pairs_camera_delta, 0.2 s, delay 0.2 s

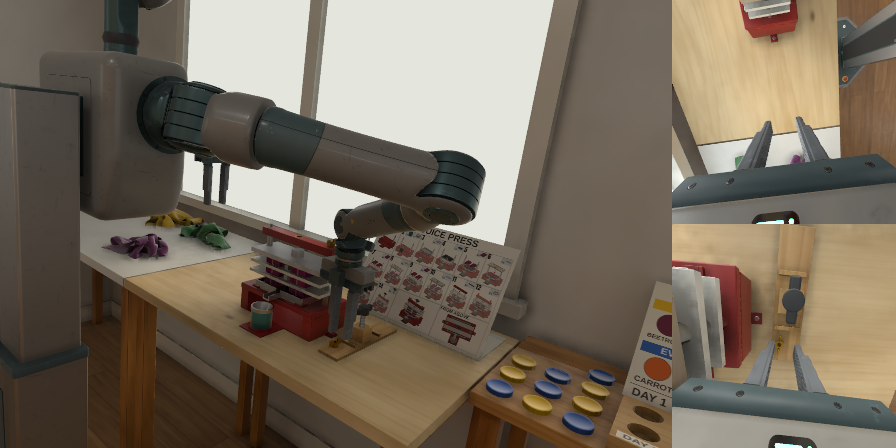R 10 252 1100, -11 97 22, 72 23 -65, 34. L -372 -73 1426, -11 97 22, -63 10 -77, 44. Base. Camera 542, 11 -97 -22

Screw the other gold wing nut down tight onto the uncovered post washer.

R: position x=-1 y=+6 z=+0 rotation rx=-0.2 ry=-0.9 rz=+0.3 | L: position x=+0 y=+0 z=+0 | base forward=+0 left=+0 turn_left=+0.0
